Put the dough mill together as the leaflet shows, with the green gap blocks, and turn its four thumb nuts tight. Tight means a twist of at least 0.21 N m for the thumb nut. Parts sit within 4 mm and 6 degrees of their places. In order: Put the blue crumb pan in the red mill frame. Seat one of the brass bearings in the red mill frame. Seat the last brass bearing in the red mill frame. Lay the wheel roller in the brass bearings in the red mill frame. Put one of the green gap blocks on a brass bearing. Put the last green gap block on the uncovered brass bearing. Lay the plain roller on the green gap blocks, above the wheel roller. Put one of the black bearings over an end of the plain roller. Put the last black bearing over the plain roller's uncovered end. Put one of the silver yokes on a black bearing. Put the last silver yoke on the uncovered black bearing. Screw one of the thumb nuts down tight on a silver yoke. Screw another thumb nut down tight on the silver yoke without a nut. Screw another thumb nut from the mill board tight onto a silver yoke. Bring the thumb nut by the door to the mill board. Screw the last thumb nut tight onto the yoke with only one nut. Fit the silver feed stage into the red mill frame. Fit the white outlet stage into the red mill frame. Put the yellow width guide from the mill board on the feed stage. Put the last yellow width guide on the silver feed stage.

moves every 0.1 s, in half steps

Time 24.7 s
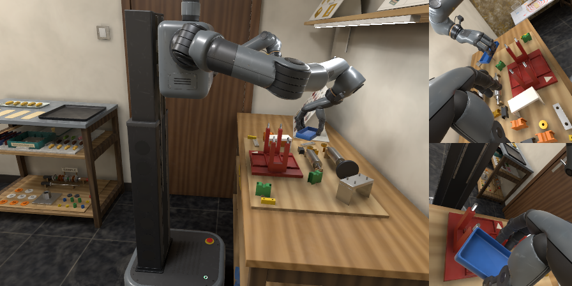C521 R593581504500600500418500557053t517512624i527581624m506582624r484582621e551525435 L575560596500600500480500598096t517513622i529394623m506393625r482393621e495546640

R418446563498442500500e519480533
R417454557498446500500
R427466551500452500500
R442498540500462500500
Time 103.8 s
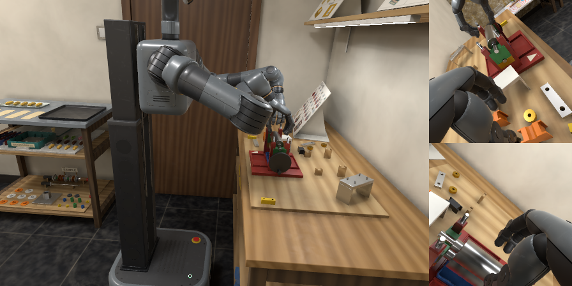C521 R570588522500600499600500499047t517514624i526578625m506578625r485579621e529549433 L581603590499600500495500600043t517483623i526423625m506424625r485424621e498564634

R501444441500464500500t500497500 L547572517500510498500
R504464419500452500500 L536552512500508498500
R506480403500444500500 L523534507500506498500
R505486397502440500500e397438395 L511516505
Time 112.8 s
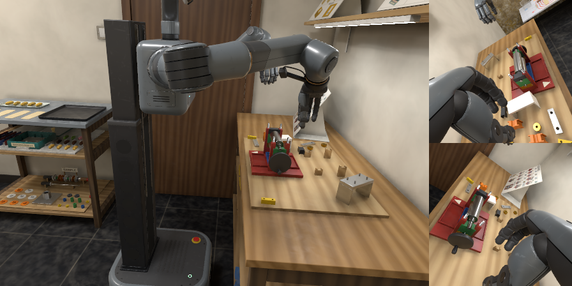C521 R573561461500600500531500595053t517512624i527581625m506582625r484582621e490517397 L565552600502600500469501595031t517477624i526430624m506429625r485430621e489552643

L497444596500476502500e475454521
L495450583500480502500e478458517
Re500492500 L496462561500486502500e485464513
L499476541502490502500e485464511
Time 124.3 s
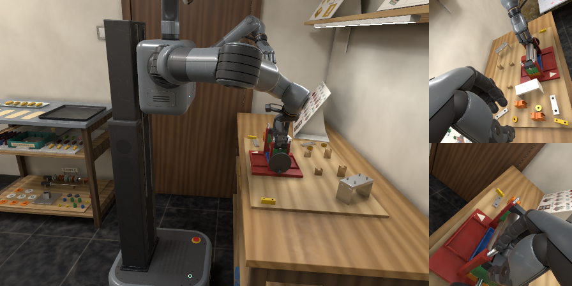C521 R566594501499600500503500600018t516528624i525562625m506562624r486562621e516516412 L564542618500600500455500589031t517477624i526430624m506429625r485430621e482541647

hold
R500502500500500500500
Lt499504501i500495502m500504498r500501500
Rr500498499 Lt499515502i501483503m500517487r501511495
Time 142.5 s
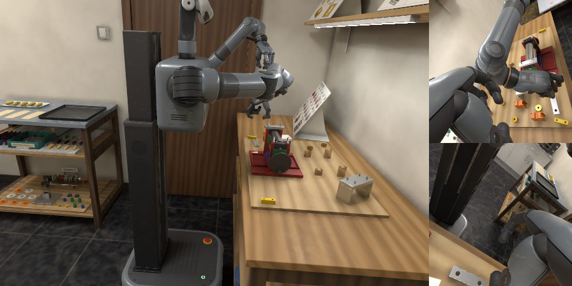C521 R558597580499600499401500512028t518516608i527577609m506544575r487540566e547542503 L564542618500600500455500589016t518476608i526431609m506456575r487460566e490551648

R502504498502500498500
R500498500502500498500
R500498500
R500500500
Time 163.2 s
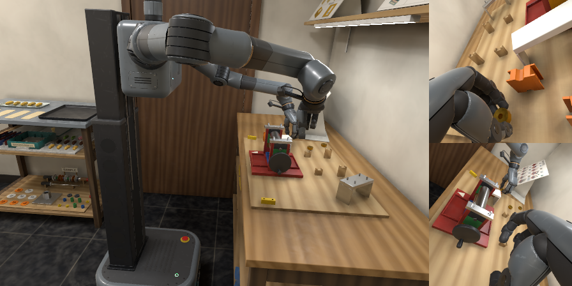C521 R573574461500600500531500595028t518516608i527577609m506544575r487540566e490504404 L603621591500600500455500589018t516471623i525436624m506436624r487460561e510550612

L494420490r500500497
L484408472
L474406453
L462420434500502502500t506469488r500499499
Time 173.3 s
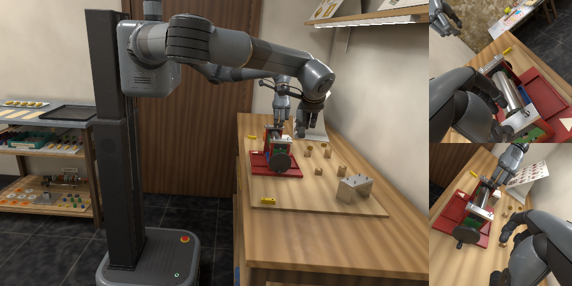C521 R573574462500600500531500595028t518516608i527577609m506544575r487540566e490504404 L572589539500600500505500600026t516476623i525432624m506433623r487460567e506549617

L533498497i500498500m500498501
L535498498m500497501
R500500500 L539498492
L535500490t496493499
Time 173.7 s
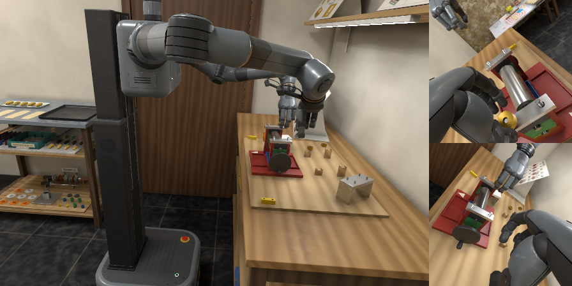C521 R573573462500600500531500595028t518516608i527577609m506544575r487540566e490504404 L579589539500600500505500600034t518481624i526430624m506431624r487460567e511548613

R501502494 L522500503t497492499
L507498522t499494499e499490512
L498498526t500499500
R498498508 L496498516t501501500
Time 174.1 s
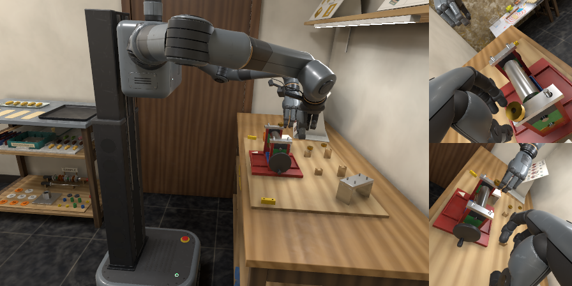C521 R573574460500600500531500595028t518516608i527577609m506544575r487540566e489504404 L582589541500600500506500600027t515474623i526430624m506431624r487460567e512546613

R501500504 Lt501502500
hold
hold
hold
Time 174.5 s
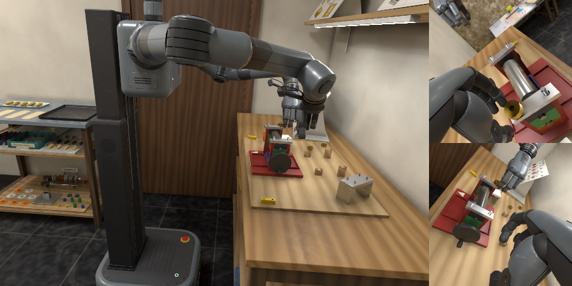C521 R573574461500600500531500595028t518516608i527577609m506544575r487540566e490504404 L582589542500600500506500600028t516476623i526430624m506431624r487460567e512546613

L501500515
L500500527
L487500522
L473502510i500505500
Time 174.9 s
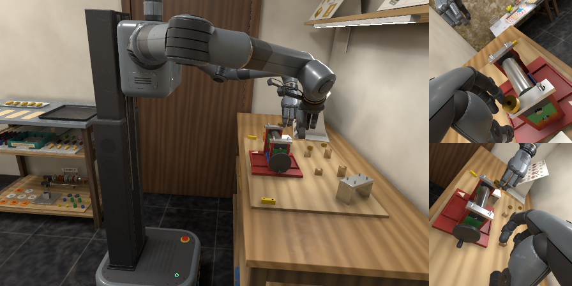C521 R573574461500600500531500595028t518516608i527577609m506544575r487540566e490504404 L581589545500600500505500600032t516476623i526424625m506431624r487460567e510546615

L464502506i499508499
L461502508i499511499
L463502510i499512499
R499498504 L464502506i499510499
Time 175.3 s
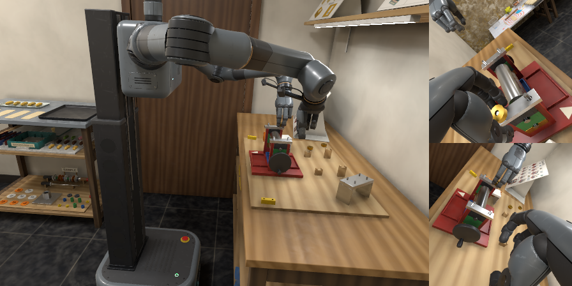C521 R573574461500600500531500595028t518516608i527577609m506544575r487540566e490504404 L574589545501600500505500600032t516476623i526431625m506423626r487460567e506548620

L476502480i500504499m500510498
L492502455i500497500m500511498
R500500498 L511500459m500507498
L526500483i500496501m500500499
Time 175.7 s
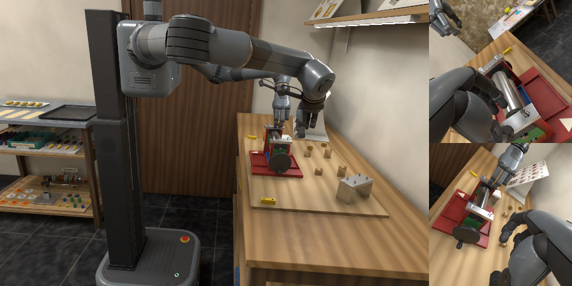C521 R573574462500600500531500595028t518516608i527577609m506544575r487540566e490504404 L572589539500600500505500600026t516476623i525433624m506433624r487460567e507549617

L531500497m500497500
R500500500 L535498500i500499500m500497501
L538498494t495496500
R503502497 L537500492t495493500
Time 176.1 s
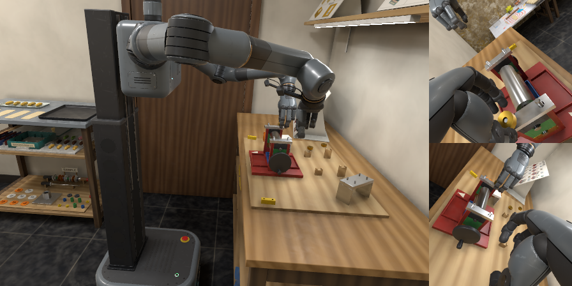C521 R573574462500600500531500595028t518516608i527577609m506544575r487540566e490504404 L579589539500600500505500600034t518481624i526431625m506431624r487460567e511548613

L523500517t497492499
L505498548t500495499
R497498503 L486498546t501500500
R498498508 L472498523
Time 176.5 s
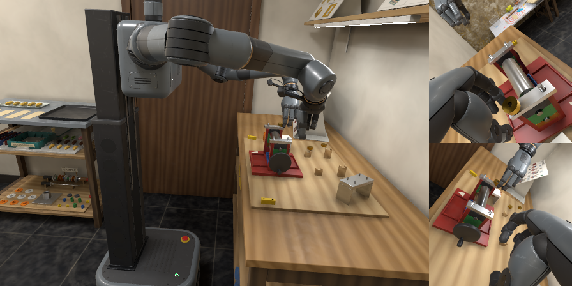C521 R573574460500600500531500595028t518516608i527577609m506544575r487540566e489504404 L581589544500600500505500600030t516474623i526425625m506431624r487460567e510547615

L465502509t501502500
R500498502 L463502508t501501500i499510499
L463502510i499511498
L464502506i499510498
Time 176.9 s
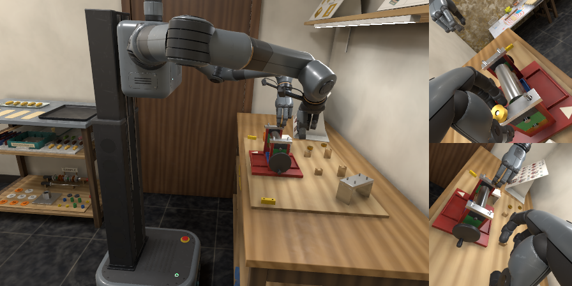C521 R573574460500600500532500595028t518516608i527577609m506544575r487540566e490504404 L575589545500600500505500600033t517476623i526430625m506423626r487460567e506548620

L474502480i500504499m500510498
L490502455i500498500m500511497
L511500459i500496501m500507498
R501502494 L529500482m500501500
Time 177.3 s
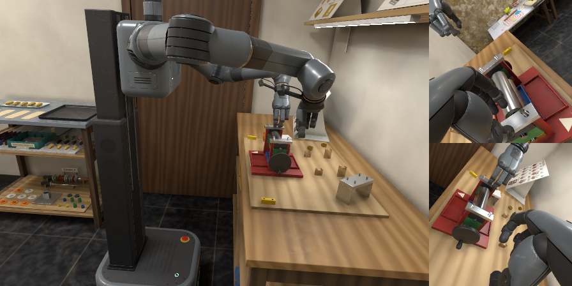C521 R573574462500600500531500595028t518516608i527577609m506544575r487540566e490504404 L572589539500600500505500600027t517476624i525432624m506433624r487460567e506549617

L533498497m500498501
R498500500 L535498500m500497501
L537500492t495496499
L535500492t495493499
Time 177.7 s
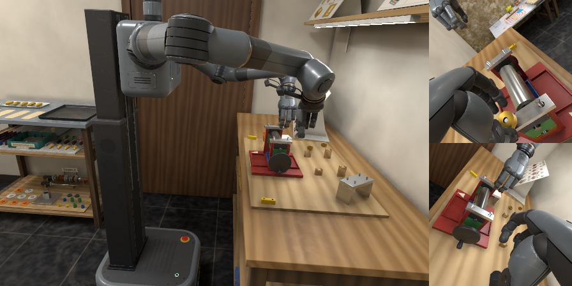C521 R573573462500600500531500595028t518516608i527577609m506544575r487540566e490504404 L579589539500600500505500600034t519482624i526431625m506431624r487460567e511548613

L523498517t496492499
L506498546t498494499
L486500546t501499500
R499496506 L475498521t502501500
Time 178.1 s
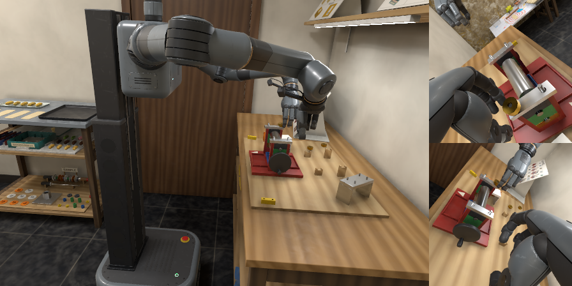C521 R573574460500600500531500595028t518516608i527577609m506544575r487540566e489504404 L581589544500600500505500600029t515474623i526425625m506431624r487460567e510547615

L472504496e486500515
R500500502 L475504482t501502500i499509499
Li499509499
L495500495
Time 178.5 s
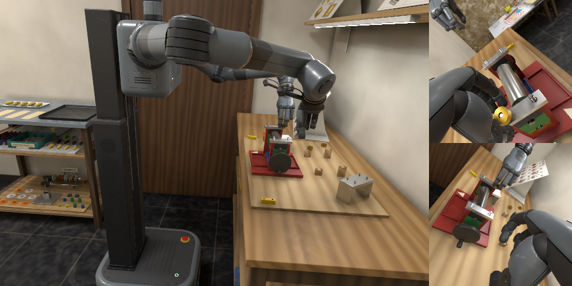C521 R573574461500600500531500595028t518516608i527577609m506544575r487540566e490504404 L577589542500600500505500600028t517476623i525431625m506431624r487460567e508547617

Li500500499
R500500498 L500500498i500499500
L498500498
hold
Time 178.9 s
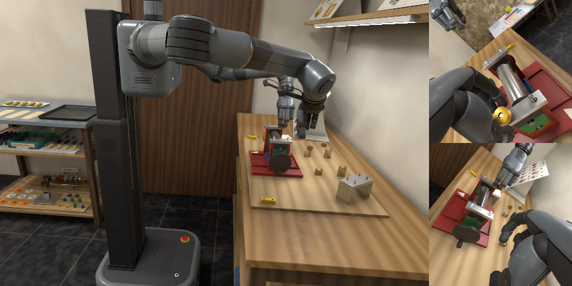C521 R573574461500600500531500595028t518516608i527577609m506544575r487540566e490504404 L577589542500600500505500600029t517476623i526431624m506431625r487460567e508547617

Lt500496500i500504500m500505500
L500500500i500505500
Lt500496500m500505500
Lt500497500i500499500m500499500
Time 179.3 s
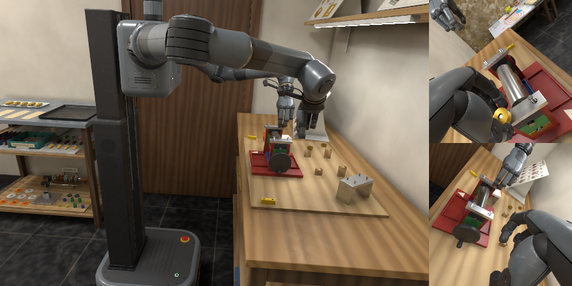C521 R573574461500600500531500595028t518516608i527577609m506544575r487540566e490504404 L576589542500600500505500600023t517473623i525434625m506434625r487460567e508548617

Lt500495499i500503499m500503499
Lt501483495i499509497m500509496r500500498
Lt503473490i499515495m500515494r500500497
Lt503471489i499516495m500516493
L500498500500512500500i499516495r500500497
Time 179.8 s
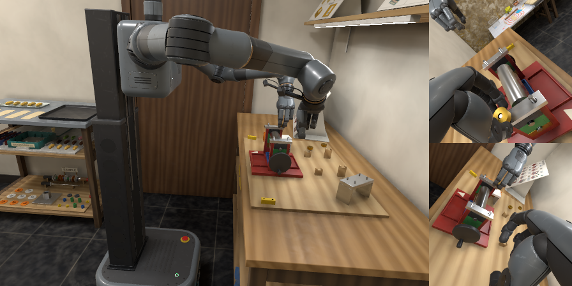C521 R573574461500600500531500595028t518516608i527577609m506544575r487540566e490504404 L576590542500600500506500600018t517470623i525435624m506435624r487460564e508548617

L500498500500534500500r500500497
L500498500500550500500
L500498500500556500500r500500497
L500498500500558500500
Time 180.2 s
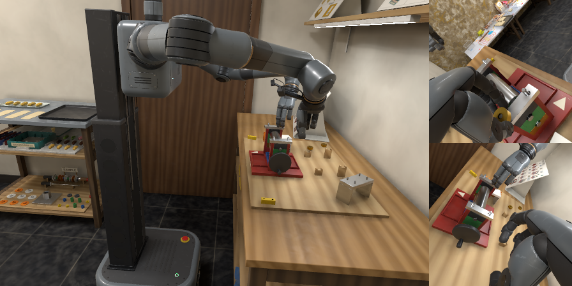C521 R573574461500600500531500595028t518516608i527577609m506544575r487540566e490504404 L576590542500600500541500591018t519470623i525436624m506435624r487460560e514545611

L500498498500558500500
L500500498500556500500r500499498
L500500498500556500500
L498498498500544498500t499472488m500514494r500499498
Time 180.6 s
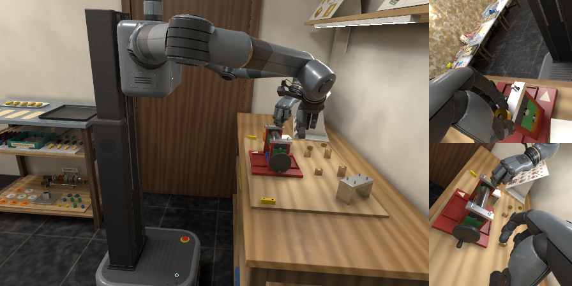C521 R573574461500600500531500595028t518516608i527577609m506544575r487540566e490504404 L577590542500600500574501567017t521470623i525437624m506436624r487459558e521541602

L498498498500522498500
Lt496472488r500499499
hold
hold
Lt497486495i500507498m500507497
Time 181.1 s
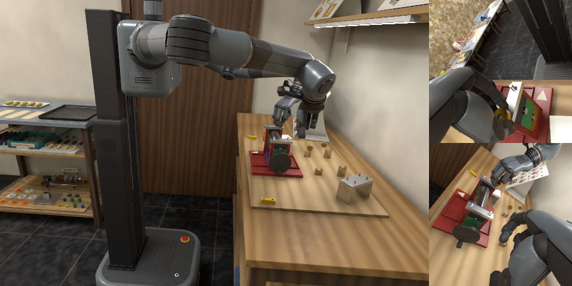C521 R573574461500600500531500595028t518516608i527577609m506544575r487540566e490504404 L577589542500600500577500564017t521470623i525437624m506436624r486458557e522540600

Lt501500500i500500501m500501500
Lt500501500i500499500m500499500
L500498500500496500500t500501500i500498500m500498500
L500500500500464500500t499500500m500497500
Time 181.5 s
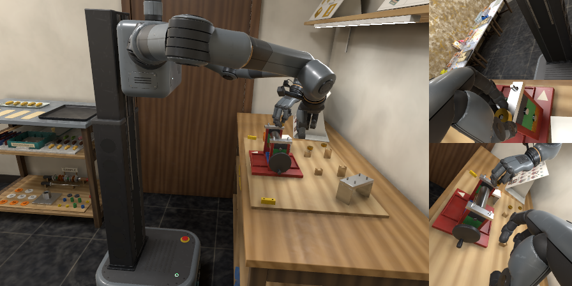C521 R573574461500600500531500595028t518516608i527577609m506544575r487540566e490504404 L577589542500600500575500567022t523473623i525434624m506434624r486458557e522540600

L500500500500430500500t499501500i500497500m500497500
L500500502500414502500e452524569
L499500504500418502500t500501499
L498500502500448500500
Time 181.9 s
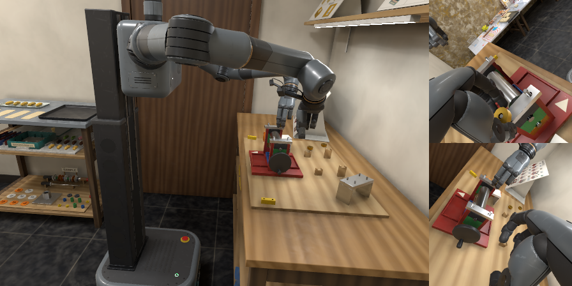C521 R573574461500600500531500595028t518516608i527577609m506544575r487540566e490504404 L576589542500600500526500597026t522474623i525432624m506432624r486458557e513545612

L498500500498480500500t498501500m500499500r500502504
Lt497501501i500499500r500501505
Lt496501501r500501505
Lt497499500i500502500m500502500r500501507
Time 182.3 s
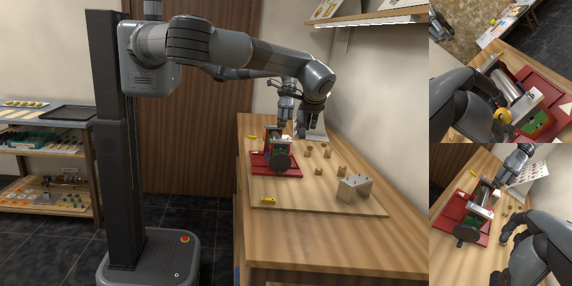C521 R573574461500600500531500595028t518516608i527577609m506544575r487540566e490504404 L577589542500600500522500598028t518476624i525431625m506431624r487459562e511546614

Lt498495500i500504500m500504500
Li500504500m500504500
Li500505500m500504500
Lt500496499i500502499m500502499
Lt501483495i499508498m500507497r500500498
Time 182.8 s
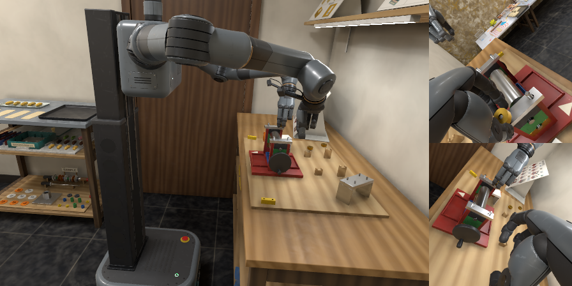C521 R573574461500600500531500595028t518516608i527577609m506544575r487540566e490504404 L576589542500600500522500597021t517473624i525435625m506434624r487460567e511546614

Lt503472490i499513496m500512495r500500497
Lt504469488i499515495m500514494
L500500498500504500500i499516495m500515494r500500497
L500500498500522500500t504470488m500516494r500500497
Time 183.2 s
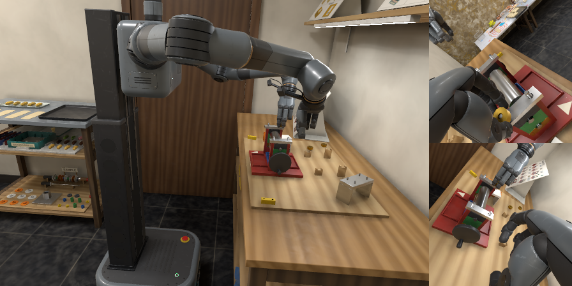C521 R573574461500600500531500595028t518516608i527577609m506544575r487540566e490504404 L576590542500600500525500597018t517470623i525436624m506435624r487460563e512546614

L500500498500540500500m500515494r500500497
L500500500500550500500r500500497
L498500500500548500500
L498500500500530500500t500470488i499517494r500499497
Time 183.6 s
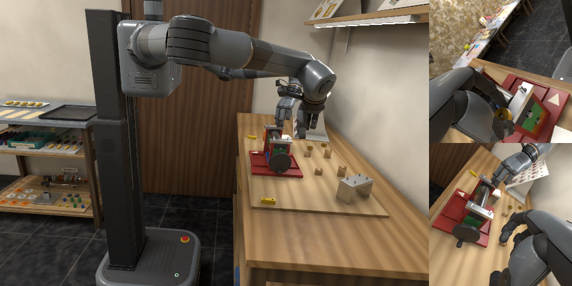C521 R573574461500600500531500595028t518516608i527577609m506544575r487540566e490504404 L577590542500600499555501583017t521470623i525435625m506438624r487460560e517543607

hold
hold
L498500502502502498500t497470488m500512495r500499499
hold
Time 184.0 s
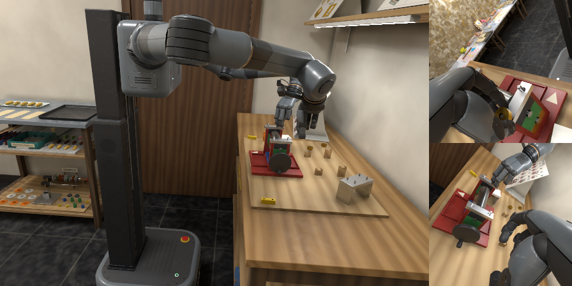C521 R573574461500600500531500595028t518516608i527577609m506544575r487540566e490504404 L577589542500600500557500582017t521470623i525435625m506438624r487459557e518542606

hold
L498500502500516500500t496470488r500499499
L498500502500532500500
L498500500500538500500
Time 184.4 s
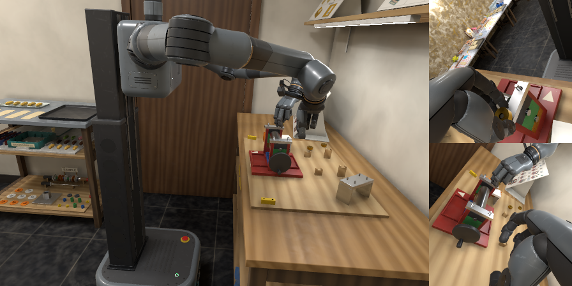C521 R573574461500600500531500595028t518516608i527577609m506544575r487540566e490504404 L577589542500600500568500573017t521470623i525435625m506437624r486457557e520541603

L498500500500536500500
L498500500500524500500
L500500498
L501500496500504500500t495471488i499513495m500515493
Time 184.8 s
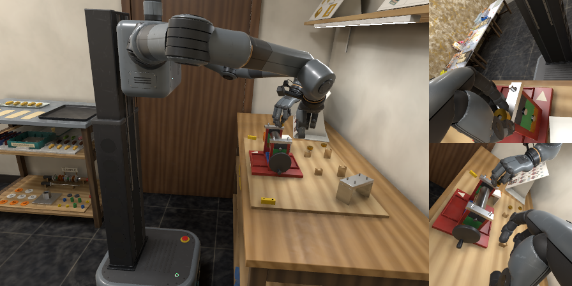C521 R573574461500600500531500595028t518516608i527577609m506544575r487540566e490504404 L576590543500600500577500564016t520470623i525438624m506436625r486457556e522540600

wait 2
L501498496t497478492i499510497m500511495
R500500498 Lt498492498i500503499m500504499
Lt500501500i500499500m500499500
L501498496500494500500t500501500i500499500
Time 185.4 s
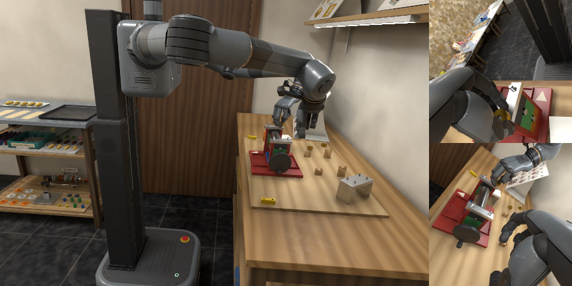C521 R573574461500600500531500595028t518516608i527577609m506544575r487540566e490504404 L576589543500600500578501563019t521471624i525437624m506435625r486457556e522540600

R500500500 L501498496500464500500t499502500i500498500m500498500
L502500498500430500500i500498500m500498500
L502500500500414500500t499503500i500496500m500496500
L500500502500418500500e451522565
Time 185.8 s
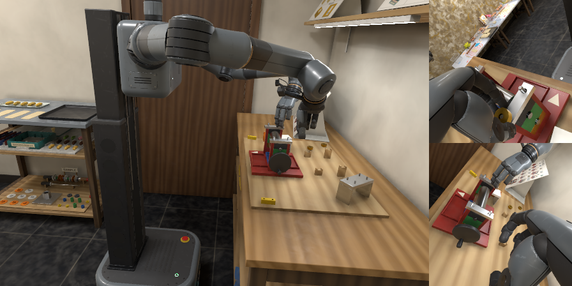C521 R573574461500600500531500595028t518516608i527577609m506544575r487540566e490504404 L577589542500600500545500590025t520474624i525434624m506432625r486457556e516544609

L498500502498448500500
L500500500498480500500t499501500r500501503
Lt498500500i500499500r500501505
Lt497500500r500500506
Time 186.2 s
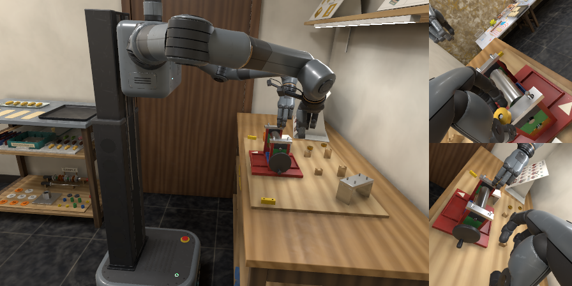C521 R573574461500600500531500595028t518516608i527577609m506544575r487540566e490504404 L577589542500600500522500597028t519476624i525432624m506430625r487458559e512546614

Lt497497500i500502500m500503500r500501508
Lt498495500i500504500m500505500
Lt499495500m500505500
Lt500498500i500504500m500506500
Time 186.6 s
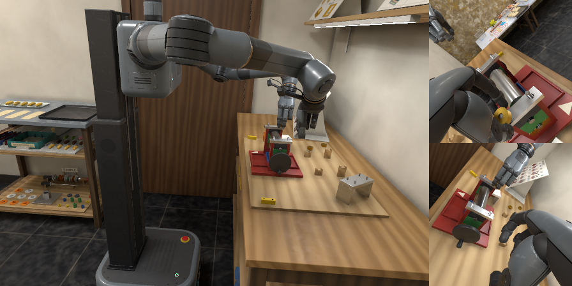C521 R573574461500600500531500595028t518516608i527577609m506544575r487540566e490504404 L577589542500600500523501597023t516473624i525433625m506434625r487459567e512546614

Lt501494499i500503500m500503499
Lt502482494i499508497m500508496r500500497
Lt504470489i499513496m500513494
Lt504468487i499515495m500514493r500500497
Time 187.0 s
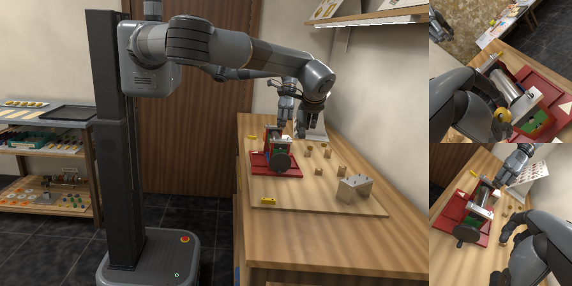C521 R573574461500600500531500595028t518516608i527577609m506544575r487540566e490504404 L577590542500600500523501597019t516471623i525435624m506435624r487459564e512546614

L500498500500504500500i499515495m500516493r500500497
L500498500500520500500i499516495r500500497
L500498498500540500500r500500497
L498498498500550498500r500500497
